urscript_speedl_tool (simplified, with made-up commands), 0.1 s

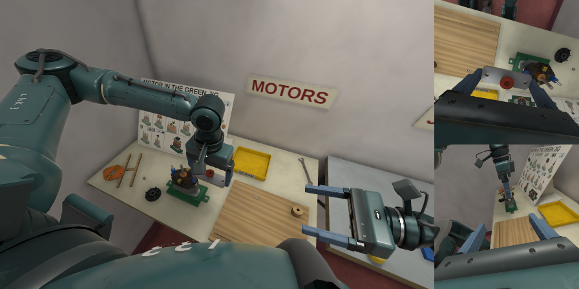R 204 355 166, -87 31 39, 42 0 91, 92. L -20 397 285, -1 100 -1, -91 -1 42, 99. Base. Head 24 44. Camera 555, 0 69 72, 100 0 0

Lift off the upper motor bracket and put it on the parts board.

right: speedl(in_tool([0.000, 0.000, 0.000, 0.00, 0.00, 0.00]), a=5)
right: rq_move(42)
left: speedl(in_tool([0.003, -0.104, 0.094, 0.00, 0.00, 0.00]), a=5)
left: rq_move(49)
set_base([0.000, 0.000, 0.00])
set_head([0.00, 0.00])
